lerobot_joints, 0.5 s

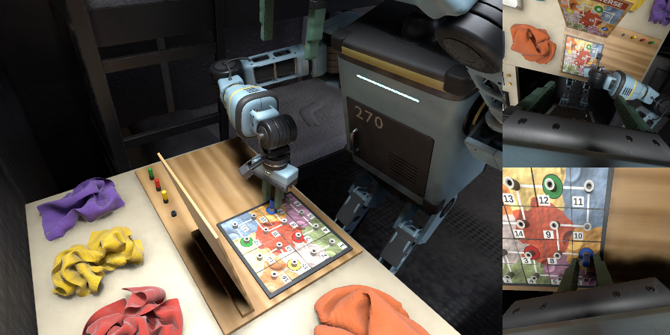R joints 99 27 -90 113 79 -89 72, 401 -71 57, 0 1 -100, 25 -97 0, 28. L joints 149 0 -82 58 121 -115 68, 432 -19 479, 0 0 -100, 0 -100 0, 110. Torso joints 455. Base. Camera 786 416 637, -43 -67 -61, -84 54 1
{"right_j1.pos": 99.4, "right_j2.pos": 27.1, "right_j3.pos": -89.7, "right_j4.pos": 113.4, "right_j5.pos": 78.8, "right_j6.pos": -89.2, "right_j7.pos": 71.8, "right_grip.pos": 25, "left_j1.pos": 148.8, "left_j2.pos": 0.1, "left_j3.pos": -81.6, "left_j4.pos": 58.0, "left_j5.pos": 120.8, "left_j6.pos": -115.2, "left_j7.pos": 67.9, "left_grip.pos": 100, "t1.pos": 455.3, "forward.pos": 0.0, "left.pos": 0.0, "turn_left.pos": 0.0}

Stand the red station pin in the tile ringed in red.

{"right_j1.pos": 101.2, "right_j2.pos": 27.2, "right_j3.pos": -87.8, "right_j4.pos": 114.0, "right_j5.pos": 81.3, "right_j6.pos": -91.1, "right_j7.pos": 72.0, "right_grip.pos": 25, "left_j1.pos": 148.8, "left_j2.pos": 0.1, "left_j3.pos": -81.6, "left_j4.pos": 58.1, "left_j5.pos": 120.8, "left_j6.pos": -115.2, "left_j7.pos": 67.9, "left_grip.pos": 100, "t1.pos": 455.4, "forward.pos": 0.0, "left.pos": 0.1, "turn_left.pos": 0.0}
